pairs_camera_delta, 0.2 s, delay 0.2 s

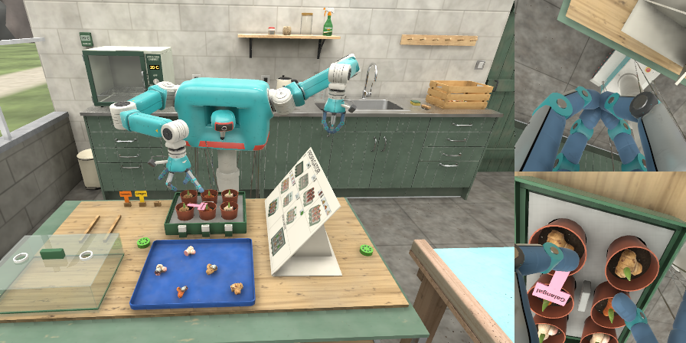R -282 56 1098, -3 89 45, 45 -39 80, 40, tips 0 -30 113, 96 0 109, 0 23 111, -95 0 109. L 292 -162 1171, -2 89 45, -26 43 -87, 0, tips 0 7 122, 8 0 123, 0 -7 123, -8 0 123. Base. Camera 692, 2 -90 -45

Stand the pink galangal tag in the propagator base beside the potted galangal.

R: position x=+46 y=+28 z=-23 rotation rx=+0.0 ry=-15.3 rz=-7.9 grip=-11 thumb thumb_x=+0 thumb_y=+9 thumb_z=-2 index index_x=+0 index_y=+0 index_z=+0 middle middle_x=+0 middle_y=-3 middle_z=+0 ring ring_x=-2 ring_y=+0 ring_z=-1 | L: position x=+0 y=+0 z=+0 rotation rx=+0.0 ry=+0.0 rz=+0.1 grip=-1 thumb thumb_x=+0 thumb_y=-3 thumb_z=-2 index index_x=-4 index_y=+0 index_z=-2 middle middle_x=+0 middle_y=+4 middle_z=-3 ring ring_x=+4 ring_y=+0 ring_z=-2
